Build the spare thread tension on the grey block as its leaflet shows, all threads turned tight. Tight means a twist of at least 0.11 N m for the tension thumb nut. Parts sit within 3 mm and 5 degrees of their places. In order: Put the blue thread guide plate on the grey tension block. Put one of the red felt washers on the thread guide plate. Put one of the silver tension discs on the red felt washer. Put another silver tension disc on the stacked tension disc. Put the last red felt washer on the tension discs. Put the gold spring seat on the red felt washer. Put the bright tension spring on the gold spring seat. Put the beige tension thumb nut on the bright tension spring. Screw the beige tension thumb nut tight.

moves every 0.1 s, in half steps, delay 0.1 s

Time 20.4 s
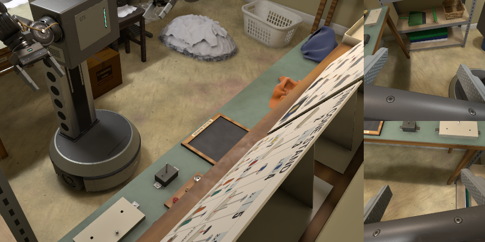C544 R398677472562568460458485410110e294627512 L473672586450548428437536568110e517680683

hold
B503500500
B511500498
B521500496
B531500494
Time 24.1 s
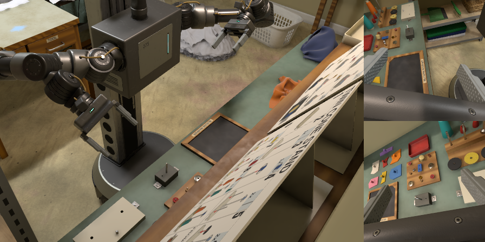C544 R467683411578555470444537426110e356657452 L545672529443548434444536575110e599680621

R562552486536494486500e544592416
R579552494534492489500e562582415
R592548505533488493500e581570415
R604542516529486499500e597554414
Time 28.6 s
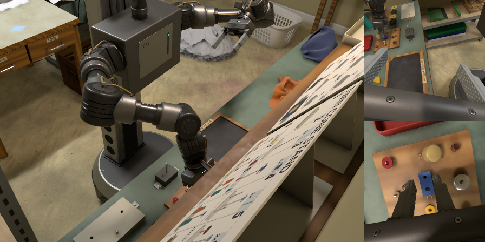C544 R529737405527594478436500423028e452653419 L545672529443548434444536575110e599680621

R498510501
R498520501
R498526501
R500522500
R500512500
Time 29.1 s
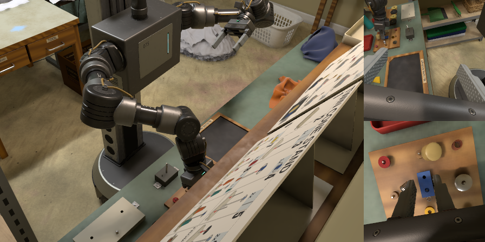C544 R529741405527594478436500423028e453655418 L545672529443548434444536575110e599680621

hold
hold
R500500500500500500491
hold
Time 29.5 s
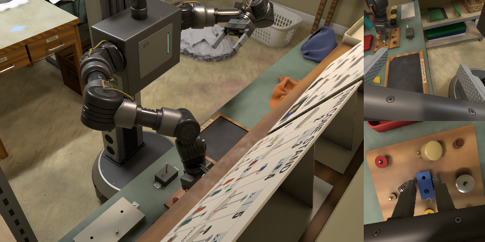C544 R529742405527594477436500423024e453656418 L545672529443548434444536575110e599680621

hold
hold
R498498501
R498486501500500500496
R500472500500502500500
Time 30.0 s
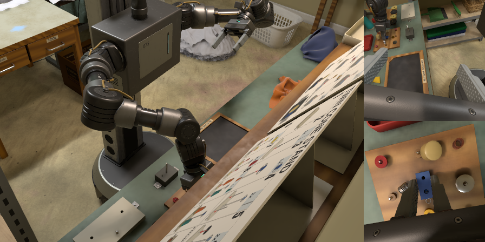C544 R528741405527594477436500423022e452655418 L545672529443548434444536575110e599680621

R500462500500512500500
R498456499500524500500
R496458501500534500500
R492458502500538500500
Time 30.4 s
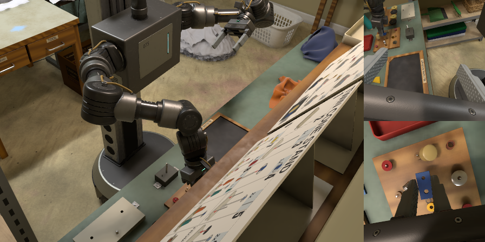C544 R528733405524594474425501434022e453651420 L545672529443548434444536575110e599680621

R486462508499538502500
R478466512499540502500
R474474517500540500500e511468518
R468482521500538500500e508460521
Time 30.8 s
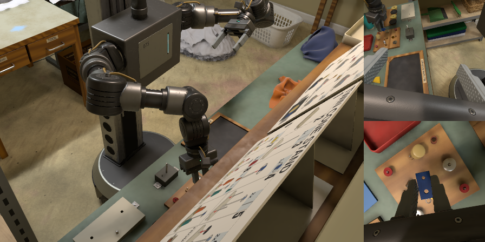C544 R524726408515594468409500458022e456645423 L545672529443548434444536575110e599680621

R465488524500540500500e507466519
R463494526501540502500e511470518
R463500524501538502500e511472518
R463500524500538500500e508476516
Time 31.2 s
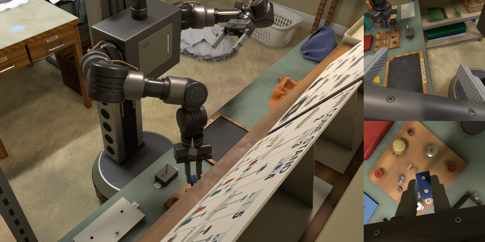C544 R517725413505593465401500484022e458638427 L545672529443548434444536575110e599680621

R462500527500540500500e507472519
R462500527500540500500e509474520
R463498526501540502500e508482514
R464500528502540501500e508482514
